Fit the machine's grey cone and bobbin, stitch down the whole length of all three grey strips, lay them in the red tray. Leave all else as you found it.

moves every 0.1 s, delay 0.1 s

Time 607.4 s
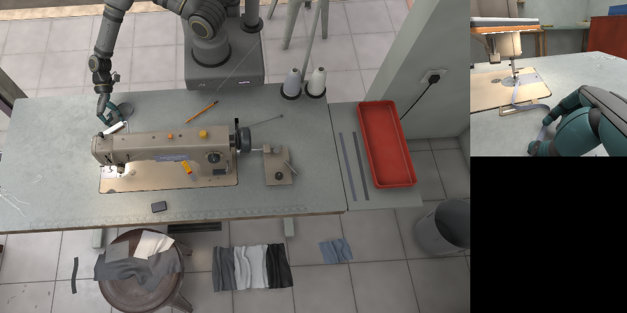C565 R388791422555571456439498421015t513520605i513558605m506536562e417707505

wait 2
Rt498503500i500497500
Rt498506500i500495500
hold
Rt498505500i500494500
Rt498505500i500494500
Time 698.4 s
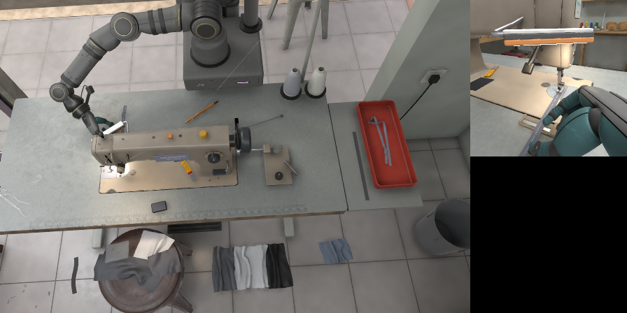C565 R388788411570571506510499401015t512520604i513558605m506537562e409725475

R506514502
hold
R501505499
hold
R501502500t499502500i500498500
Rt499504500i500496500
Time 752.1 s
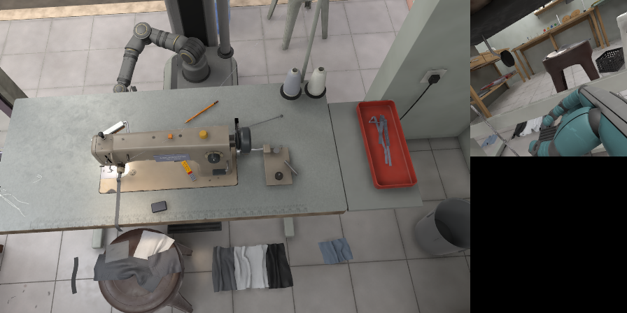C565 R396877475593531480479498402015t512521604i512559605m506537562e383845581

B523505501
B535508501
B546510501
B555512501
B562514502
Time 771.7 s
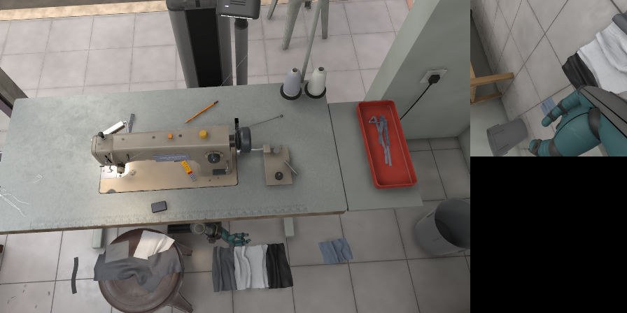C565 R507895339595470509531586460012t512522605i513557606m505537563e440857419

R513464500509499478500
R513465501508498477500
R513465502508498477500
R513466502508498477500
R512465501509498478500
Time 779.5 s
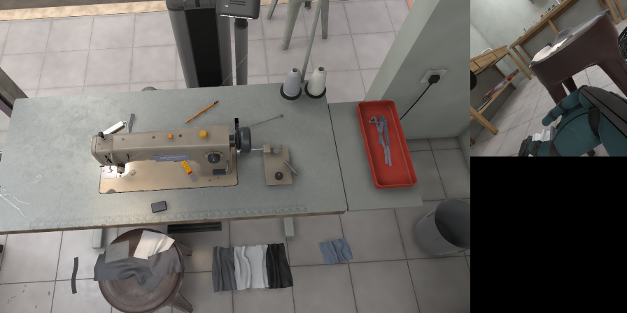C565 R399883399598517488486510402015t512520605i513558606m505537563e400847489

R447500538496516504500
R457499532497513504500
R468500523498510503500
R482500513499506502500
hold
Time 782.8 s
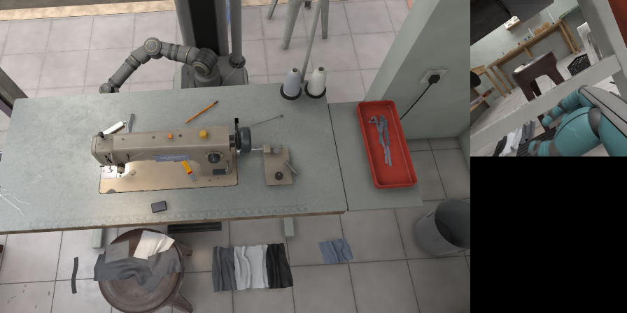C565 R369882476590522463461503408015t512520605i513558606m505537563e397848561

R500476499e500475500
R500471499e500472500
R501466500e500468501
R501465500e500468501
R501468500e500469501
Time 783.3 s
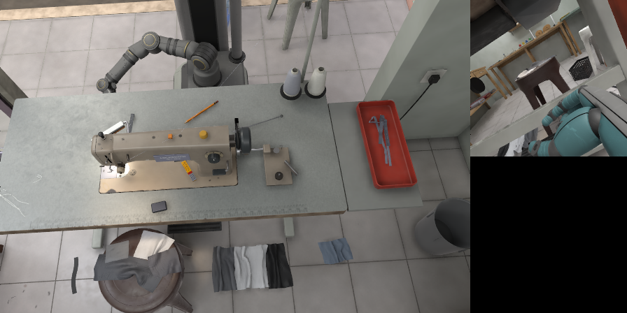C565 R369872476590522463461503408015t512520605i513558606m505537563e397838561

R500470499e500471500
R500471499e500471500
R500471499e500472500
R500472500e500472500
R500472500e500472500
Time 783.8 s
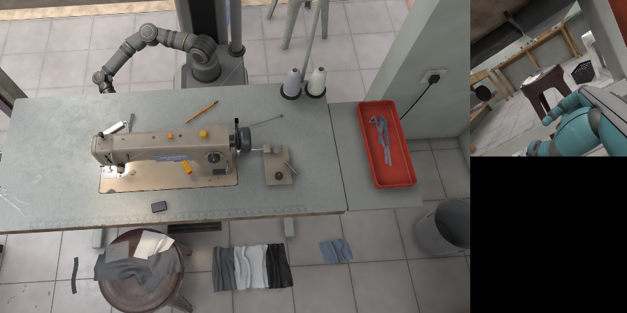C565 R369858476590522463461503408015t512520605i513558606m505537563e397825561

R500472500e500471500
R500471500e500471500
R500471499e500471500
R500472499e500472500
R500471499e500471500
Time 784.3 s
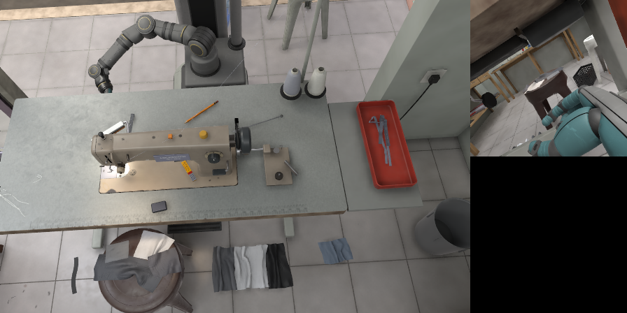C565 R369846476590522463461503408015t512520605i513558606m505537563e397812561

R500471500e500471500
R501470500e500470501
R501470500e500470501
R501471499e500471500
R500473499e499472499
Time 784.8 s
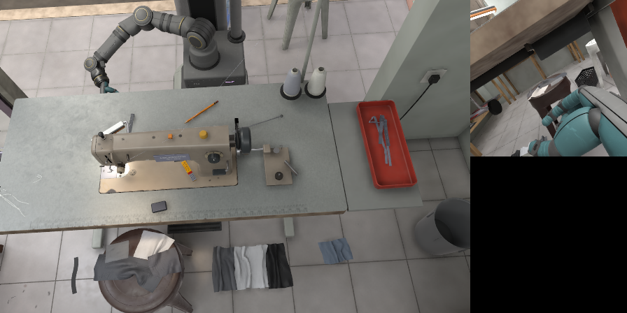C565 R369833476590522463461503408015t512520605i513558606m505537563e397800561

R500474499e499473499
R500476500e500475500
R500479500e500478500
R500485499e500483499
R500491499
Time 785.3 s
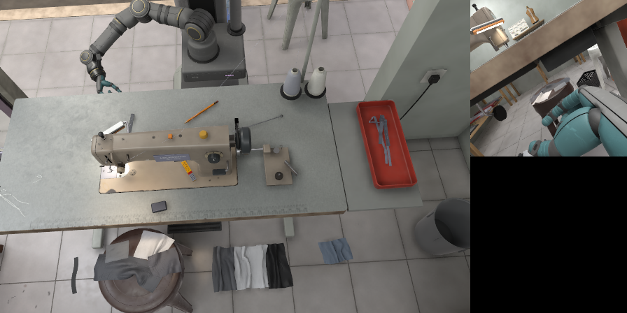C565 R369822476590522463461503408015t512520605i513558606m505537563e397787561

hold
hold
hold
hold
Re500499500
R501497499
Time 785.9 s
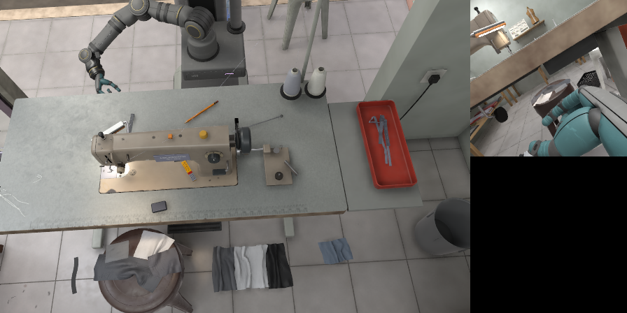C565 R369821476590522463461503408015t512520605i513558606m505537563e397786561

R501492499e500493501
R501486499e500488501
R500480500e500480500
R500477500e500477500
R500471500e500473501
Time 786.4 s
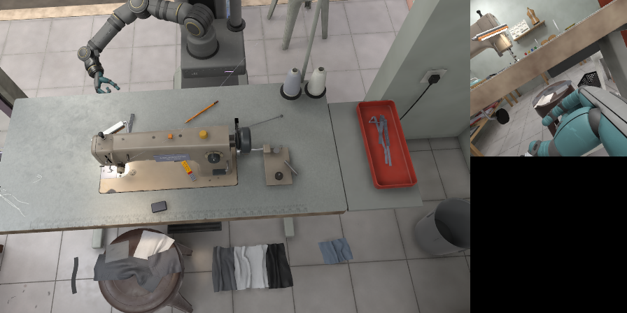C565 R369816476590522463461503408015t512520605i513558606m505537563e397782561

R500468499e500471501
R500468499e500470500
R500470499e500471500
R501472499e500472500
R501474500e500474501
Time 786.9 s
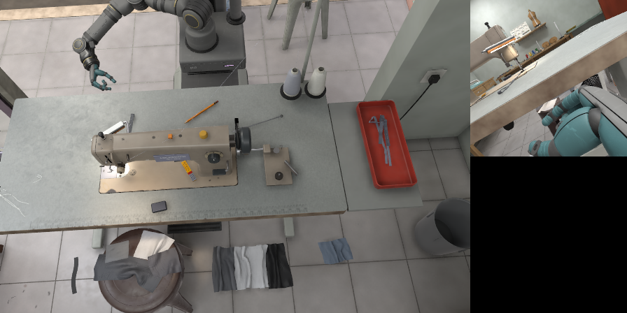C565 R369804476590522463461503408015t512520605i513558606m505537563e397770561

R501474500e500474501
R500473500e500473500
R500474499e499473499
R500473499e499472499
R500472499e500472500
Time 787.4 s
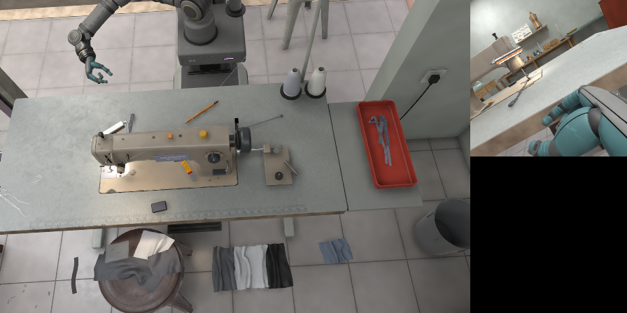C565 R369791476590522463461503408015t512520605i513558606m505537563e397757561

R500470499e500471500
R500470499e500471500
R501471499e500471500
R501474499e500474500
R501476500e500476501
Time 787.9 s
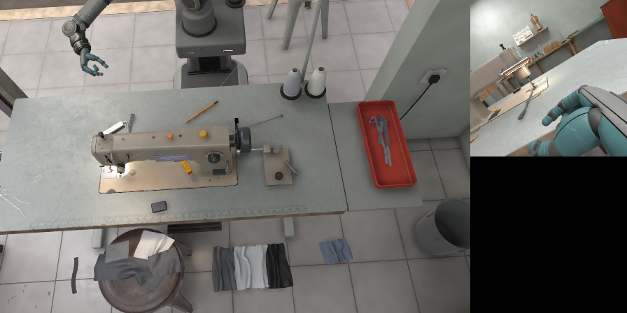C565 R369780476590522463461503408015t512520605i513558606m505537563e397747561

R500475500e500475500
R500473500e500473500
R500474499e499473499
R500473499e500473500
R501472499e499473500
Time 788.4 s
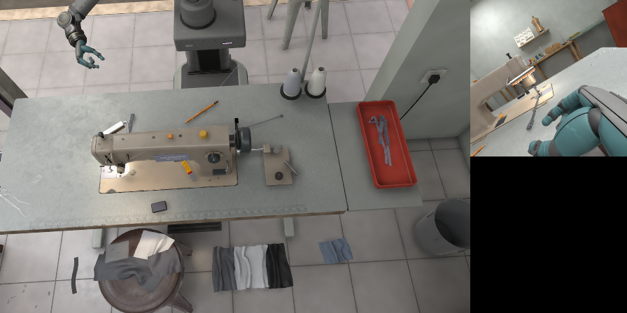C565 R369769476590522463461503408015t512520605i513558606m505537563e397735561

R501473499e499473500
R501477499e499476499
R500484499e500481499
R500490499
hold
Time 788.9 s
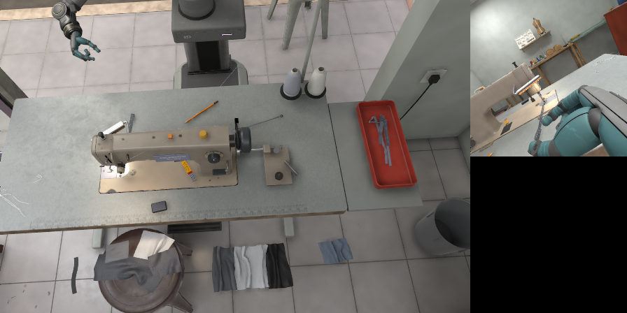C565 R369759476590522463461503408015t512520605i513558606m505537563e397725561

hold
hold
hold
hold
B505501500
B516503500
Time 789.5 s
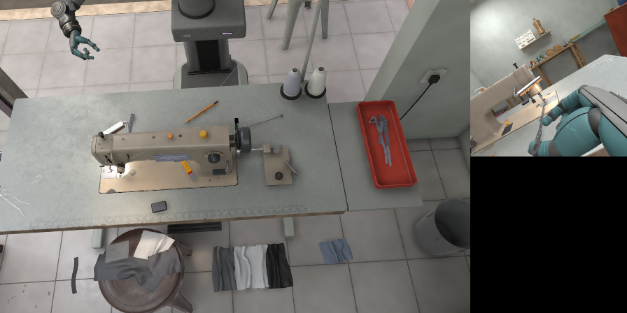C565 R369758476590522463461503408015t512520605i513558606m505537563e397724561

B530506500
B544509499
B554511499
B562512499
B566513500
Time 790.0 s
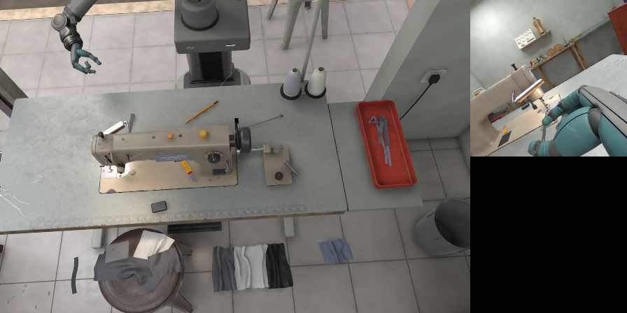C565 R374758457590522462461503408015t512520605i513558606m505537563e401724545

B567513500
B564513499
B558512499
B549510499
B537507500
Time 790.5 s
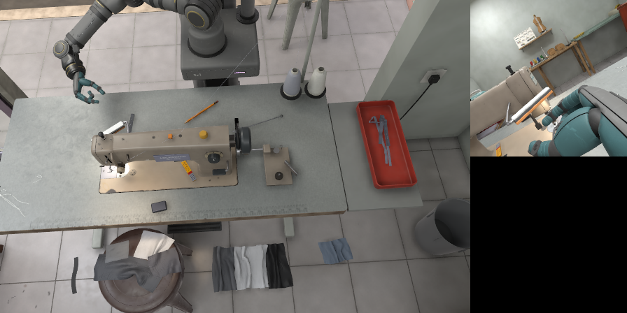C565 R382758426590522462461503408015t512520605i513558606m505537563e409724514

B524505500
hold
hold
hold
hold
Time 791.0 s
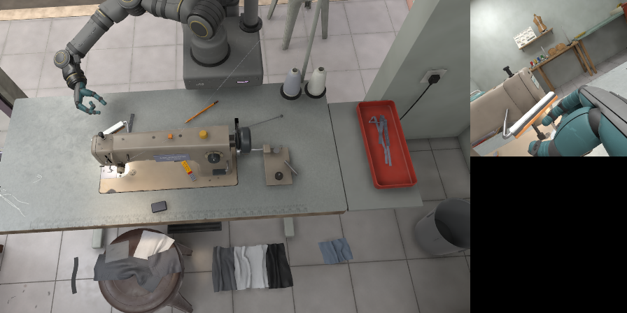C565 R384758418590522462461503408015t512520605i513558606m505537563e411724503

hold
R500510494501500499500
R499522490502500498500
R498538482503501497500
R498547476503501496500
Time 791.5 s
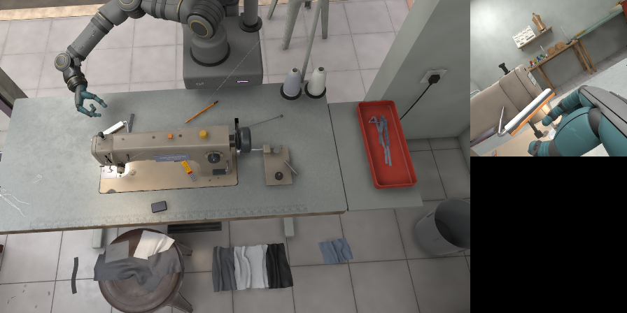C565 R383764416590521463461505408015t512520605i513558606m505537563e410727499

R501549466503501496500
R505544458503501496500
R512533450
R519522448
R527511458
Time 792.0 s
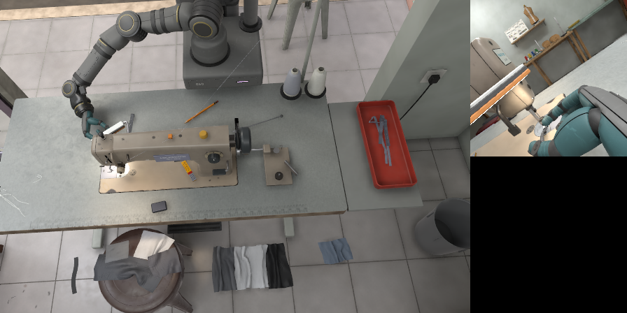C565 R385780401591518462460510409015t512520605i513558606m505537563e409737486

R532503473
R533498489
R530497497e500494523
R523496503
R517496508
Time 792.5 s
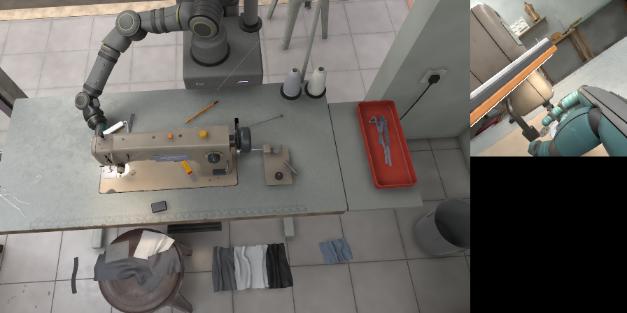C565 R398781392591518462460510409015t512520605i513558606m505537563e409737486

R510494513
R504493517
R500490518
R499488518i500496499
R499486517i501492499
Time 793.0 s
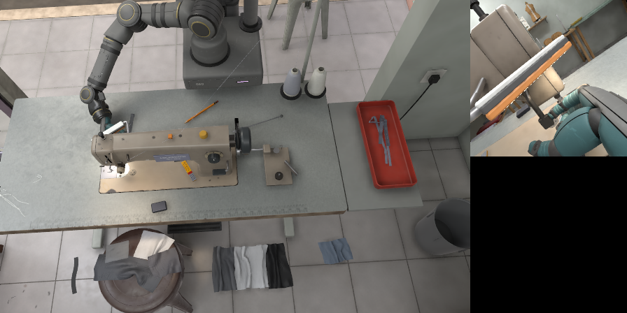C565 R401779397591518462460510409018t512520605i512565606m505537563e410734494

R499486515i501491498
R500490509i501492498
R500494505
Ri501493499
hold
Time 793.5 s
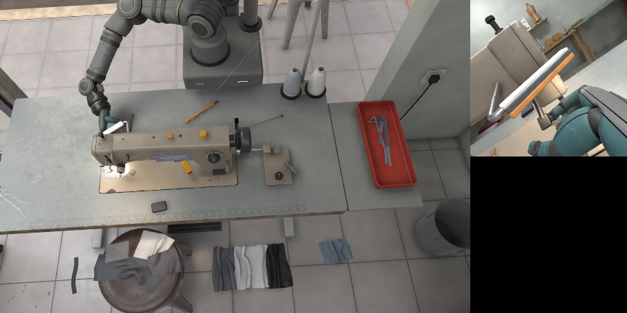C565 R401775402591518462460510409015t512520605i512559605m505537563e411730499

hold
Ri501494499
hold
R498500500
R489504501
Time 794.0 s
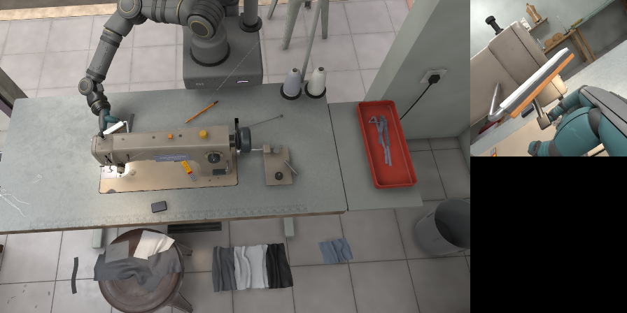C565 R401775402591518462460510409015t512520605i513558605m505537563e410730499

R480508502500499502500
R477511504500496507500
R481510505501492512500i500498500
R489509506501489517500i499503501
R493507506501488519500i499505501
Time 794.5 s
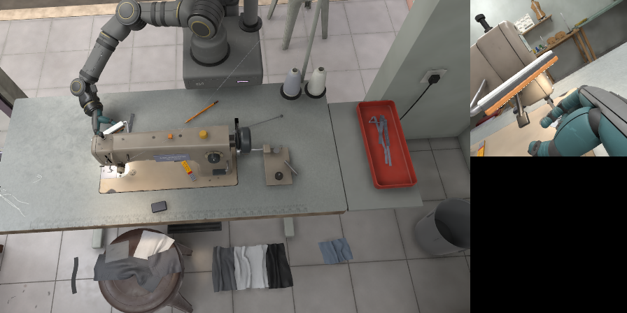C565 R393778404591526467464507407013t512520605i513554604m505537563e409732494

R496506507501488520500
R496506507501488520500
R497506507501488520500
R497506507501488520500
R498505507501489519500
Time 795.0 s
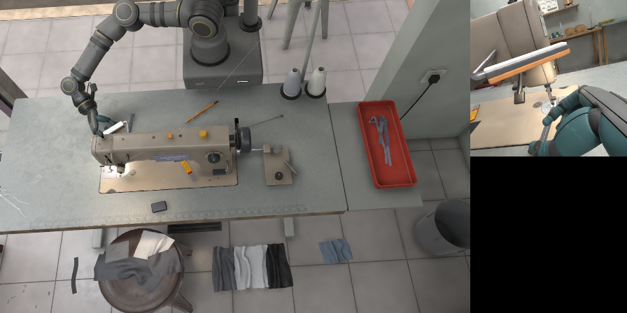C565 R391782408582555485482500402015t512520605i513558605m505537563e408727489

R498505506501489518500
R499504505501491514500
R499503503501493511500
R500502502
hold
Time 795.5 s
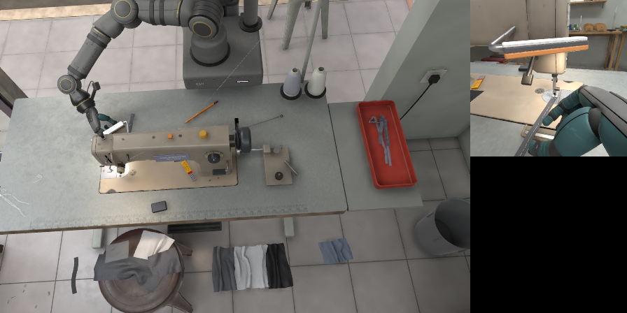C565 R390785410571570495495499400015t512520605i513558605m505537563e408723488

hold
hold
R509506502e502502510
R517512505
R522517507
R519516506
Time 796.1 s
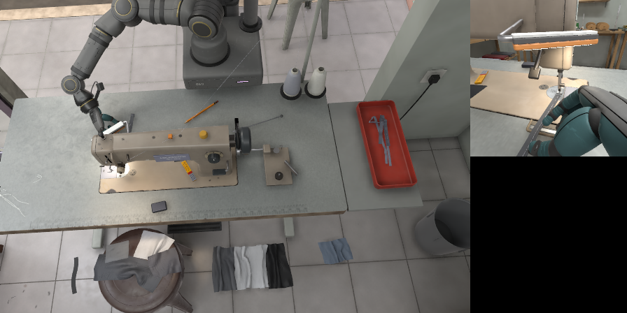C565 R393787412571571495495499400015t512520605i513558605m505537563e409724490

R512515504
R506513502
R502509500
hold
R501502499
